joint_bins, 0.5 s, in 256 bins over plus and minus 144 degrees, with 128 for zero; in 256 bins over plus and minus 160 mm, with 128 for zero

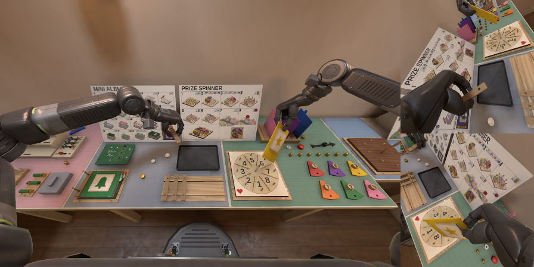R joints 103 60 -102 81 115 -80 -6, 458 -332 216, -52 5 -85, 74 52 -42, 0, tips 14 41 124, 24 53 125, 6 53 125, -10 43 56, -22 42 51. L joints 89 49 -92 106 90 -50 -3, 464 111 173, -1 0 -100, -49 87 0, 13, tips 14 -32 123, 24 -60 125, 6 -61 125, -10 -43 55, -22 -42 51. Torso joints 315. Base. Head 0 47. Camera 84 -1 604, 66 0 -75, 0 -100 0

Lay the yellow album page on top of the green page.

125 119 124 119 139 120 160 0 128 128 128 128 128 128 128 128 128 128 128 128 128 128 128 128 128 128 128 128 128 128 1 128 128 128 128 128 128 128 128 128 128 128 128 128 128 128 129 128 128 128 128 128
